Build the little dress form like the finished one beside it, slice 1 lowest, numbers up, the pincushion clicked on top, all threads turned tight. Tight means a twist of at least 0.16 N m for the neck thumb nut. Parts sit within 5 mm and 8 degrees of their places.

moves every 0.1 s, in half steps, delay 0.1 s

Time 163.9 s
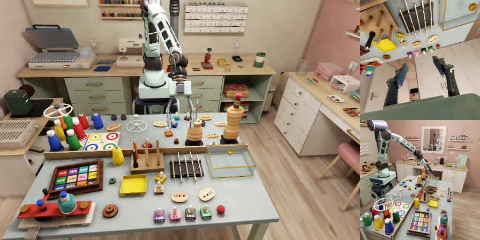C535 R506638441505578437600500508081e468539553

hold
hold
hold
hold
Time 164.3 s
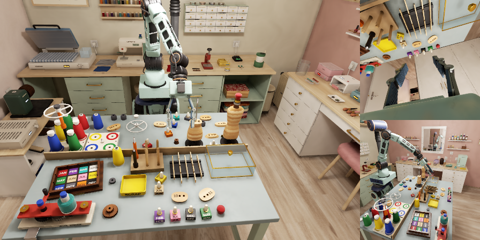C535 R506638442505578437600500508081e468539554

R501518484504500500500
R499540467507502500500
R499562448511502502500
R500572439513502501500
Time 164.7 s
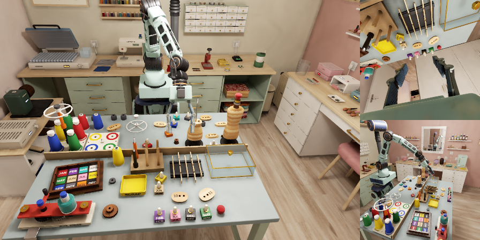C535 R506644437504580440600500507081e468542548

R500578436514502500500
R498578435512502500500
R498578435512502500500
R500576436513502501500
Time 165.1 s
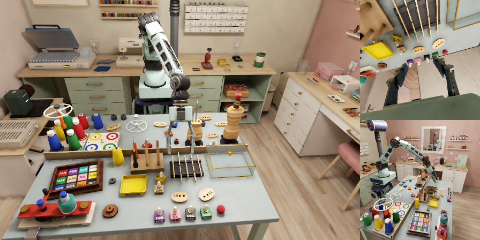C535 R506661423503586449600500505081e468555528

R500576436513502501500
R501576434512502500500
R501576434512502500500e508612434
R500572439512502500500
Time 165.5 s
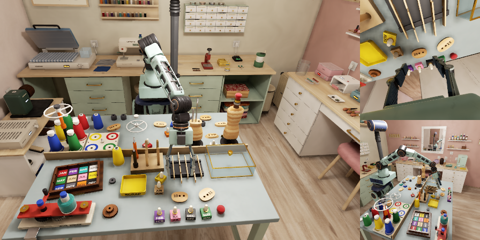C535 R506678408501591459600501504081e469576511

R497558451510502499500
R499540464506502499500
R500518481
hold
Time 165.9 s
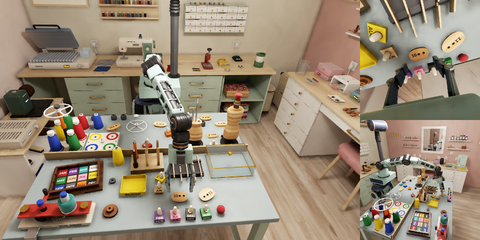C535 R506689399501594466600500502081e473599502

hold
hold
hold
hold
R499500502
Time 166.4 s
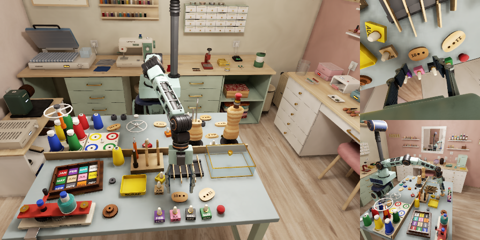C535 R506689399501594465600500502081e473599501

hold
hold
hold
R501516498
R501536498
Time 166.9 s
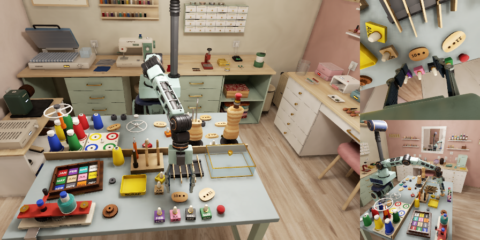C535 R506689399501594465600500502081e473599502

R501546498
R500540500
R499530502
R502520501
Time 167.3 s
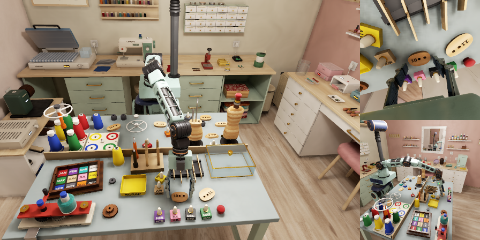C535 R506698399501594465600500502081e474604500

R502510501
hold
hold
hold
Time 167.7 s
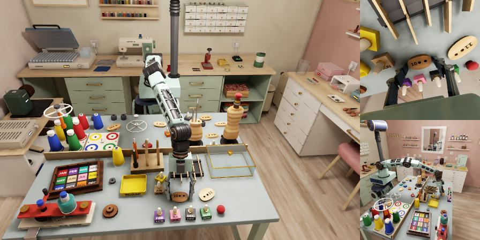C535 R506700399501594465600500502081e474605500

R500500500500500500483
hold
hold
hold
hold
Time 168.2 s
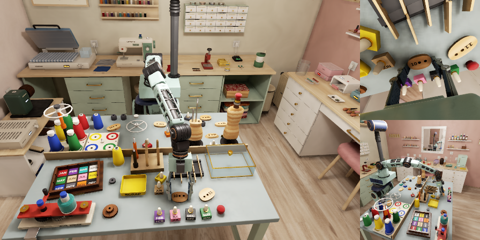C535 R506700399501594465600500502070e474605500

hold
R500486500500498500500
R501460503500494500490
R504442512500486500500
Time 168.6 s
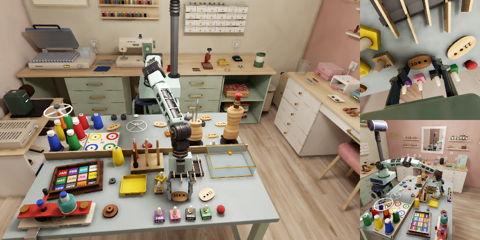C535 R506698399501594465600500504070e474605500

R507442526502474501500
R509454534502466501500
R513460536500462500500
R513464536500462500500e457464513
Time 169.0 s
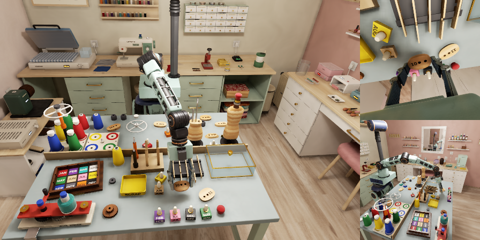C535 R508687405507594466597501524069e468593503

R513464536503462499500
R513464536503462499500
R513464536500462500500
R513466536500462500500
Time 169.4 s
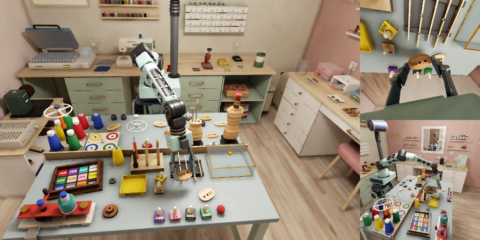C535 R510679413517594470586501551069e459585506

R511464535503464499500
R511464535503464499500
R511466535500464500500
R513464536500462500500
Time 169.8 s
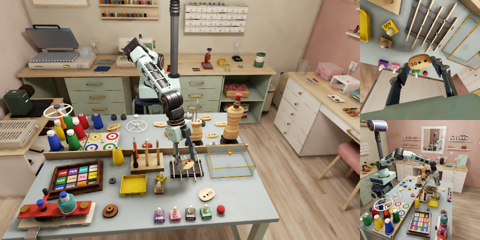C535 R513671421524594476569501573069e453581509

R513464536503462499500
R511466535503464499500
R511466535500462500500e479500503
R511464535500462500500
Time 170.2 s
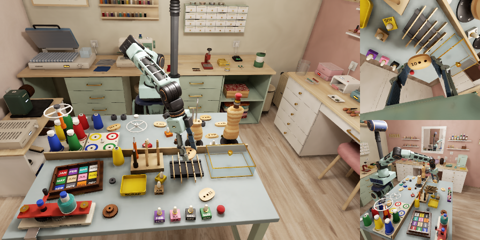C535 R516663429530594484545500589069e448579511

R513464536500462500500
R513466536502464501500
R512464538503462499500
R511466535501464498500
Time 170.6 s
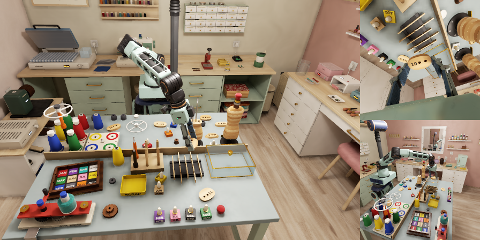C535 R519655437533594493518500598069e445578512

R511466535500464500500
R513464536500462500500
R513464536500462500500
R510466537502462501500
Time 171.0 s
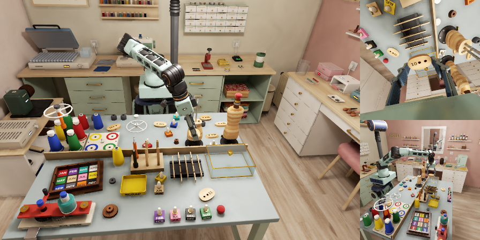C535 R521648445534594503489501599069e445577513

R510466537502462501500
R510468537500464500500e508504495
R510468537500464500500
R508470536502462501500
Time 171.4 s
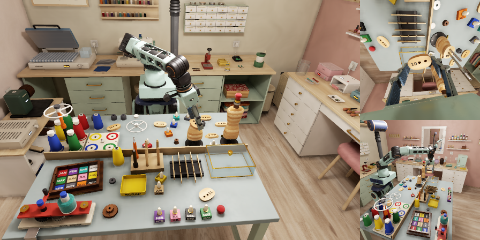C535 R523640453531594512462501593069e446577513

R510468537503462499500
R510470537500464500500
R508470536500464500500
R507470538500462500500
